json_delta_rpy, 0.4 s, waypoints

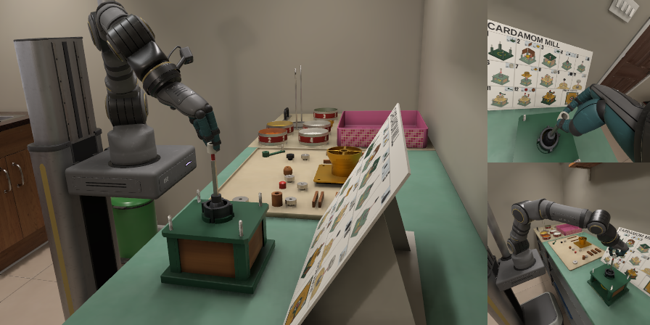R 457 -399 1033, 21 30 -93, 76 -65 -4, 5, tips 13 27 104, 13 52 106, 5 37 56. Base. Camera 707 -1046 1203, -28 92 -29, 96 27 -6

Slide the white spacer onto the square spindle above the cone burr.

{"arm": {"position": {"x": -0.6, "y": 0.8, "z": -10.9}, "rotation": {"roll": -0.5, "pitch": -0.3, "yaw": 0.0}, "grip": 0.00, "thumb": {"thumb_x": 1.4, "thumb_y": 5.1, "thumb_z": -0.8}, "index": {"index_x": 0.9, "index_y": -6.0, "index_z": -1.3}, "middle": {"middle_x": 0.0, "middle_y": 0.1, "middle_z": 0.0}}, "base": {"forward": -0.4, "left": 0.2, "turn_left": 0.0}}
